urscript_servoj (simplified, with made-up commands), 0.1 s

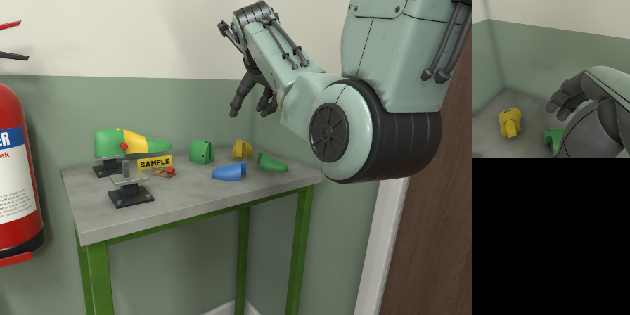R joints 14 2 118 -27 -79 78, 587 -207 182, 55 3 -84, 7 -100 1, 79, tips 19 7 149, 31 105 150, 8 105 150, -13 49 80. Torso joints 766. Base. Camera -29 262 280, 78 -55 -29, -56 -82 4
servoj([0.2528, 0.0381, 2.0533, -0.4634, -1.3719, 1.3624])
rq_move(81)
set_thumb([0.019, 0.007, 0.149])
set_index([0.031, 0.105, 0.150])
set_middle([0.008, 0.105, 0.150])
set_ring([-0.013, 0.049, 0.080])
set_torso([0.766])
set_base([0.000, 0.000, 0.0000])

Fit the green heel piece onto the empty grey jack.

servoj([0.2737, 0.0616, 1.9170, -0.3523, -1.1966, 1.2752])
rq_move(80)
set_thumb([0.020, 0.007, 0.149])
set_middle([0.008, 0.104, 0.150])
set_ring([-0.014, 0.049, 0.080])
